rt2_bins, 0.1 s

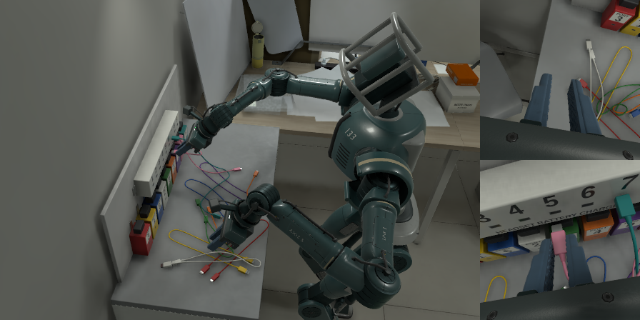R 652 -1 206, 67 -1 -74, 0 -100 0, 15. L 463 409 261, 57 0 -82, 0 -100 0, 20. Base. Camera 313 1136 1175, 9 -75 -65, -99 -13 2

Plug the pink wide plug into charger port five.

0 129 128 128 128 128 128 255 128 128 128 128 128 128 209 128 128 128
